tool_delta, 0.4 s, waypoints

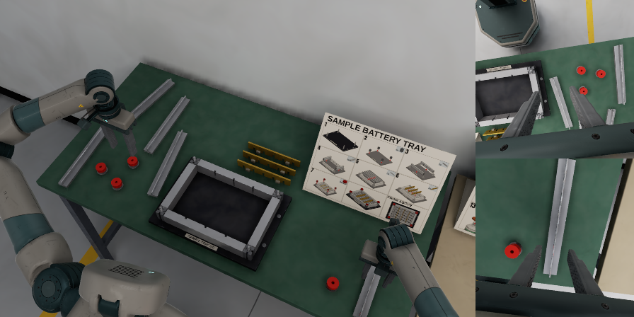R 361 1357 522, 0 100 0, 89 0 -45, 52. L -380 1127 851, 0 100 0, -89 0 45, 60. Base. Camera 1455, -3 81 58, 100 3 0

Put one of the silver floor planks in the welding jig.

R542499531500500500475 L500500500 B500500500
